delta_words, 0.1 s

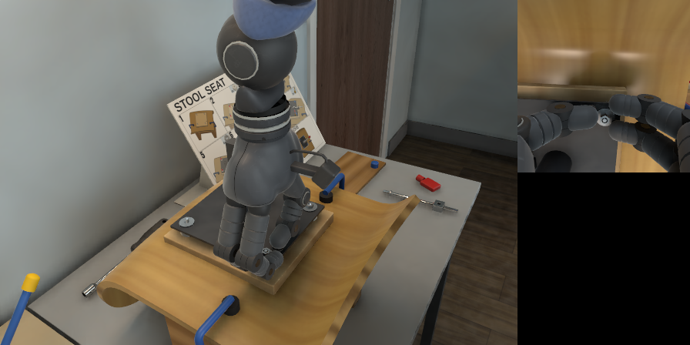R -9 394 420, 0 100 0, -57 0 -82, 10, tips 0 -17 158, 15 14 159, -15 16 160. Base. Camera 625, -4 54 84, 100 7 0

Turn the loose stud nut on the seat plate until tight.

R right 1 away 3 ccw 23 open 1t500500500i500502501m500500500 B500500500
